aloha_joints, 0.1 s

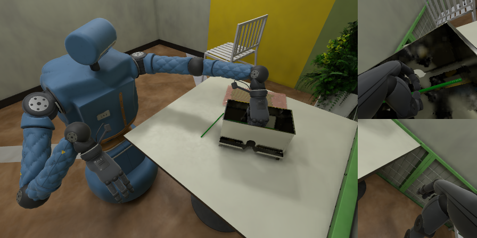R joints 68 36 -30 132 41 -116 51, 558 -207 39, 0 0 -100, 100 0 0, 96, tips 17 -13 122, 29 106 123, 6 107 125, -18 107 121. L joints 113 28 -73 34 100 -75 -42, 801 294 79, 0 0 -100, -69 73 0, 0, tips 17 -37 107, 24 -52 109, 6 -44 65, -13 -42 59. Torso joints 106. Camera 946 -287 631, -51 53 -68, 74 67 -3
[1.968, 0.493, -1.266, 0.602, 1.749, -1.301, -0.739, 0.00, 0.017, -0.037, 0.107, 0.024, -0.052, 0.109, 0.006, -0.044, 0.065, -0.013, -0.042, 0.059, 1.182, 0.624, -0.529, 2.311, 0.716, -2.027, 0.888, 1.00, 0.017, -0.013, 0.122, 0.029, 0.106, 0.123, 0.006, 0.107, 0.125, -0.018, 0.107, 0.121, 0.106]

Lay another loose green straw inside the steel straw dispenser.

[1.940, 0.502, -1.258, 0.619, 1.744, -1.281, -0.742, 0.00, 0.018, -0.039, 0.106, 0.024, -0.049, 0.107, 0.006, -0.044, 0.065, -0.013, -0.041, 0.059, 1.181, 0.624, -0.528, 2.311, 0.716, -2.026, 0.888, 1.00, 0.017, -0.013, 0.122, 0.029, 0.106, 0.124, 0.006, 0.107, 0.125, -0.018, 0.107, 0.121, 0.107]
